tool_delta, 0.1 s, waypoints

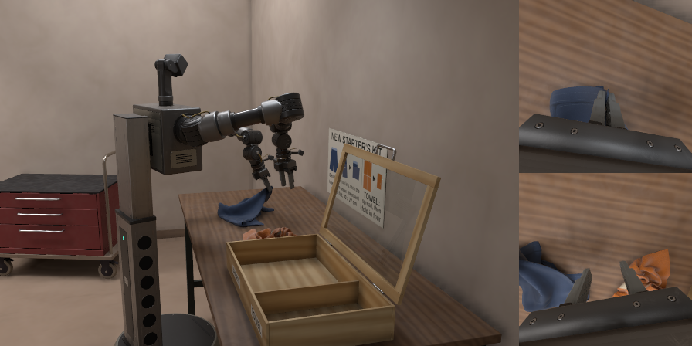R 125 509 2059, 14 99 10, 55 0 -83, 51. L 47 593 2322, 41 90 14, 32 0 -95, 5. Base. Camera 717, 0 22 98, 100 1 0

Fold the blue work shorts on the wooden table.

R511469512500500503500 L510472473500500500495 B500500499
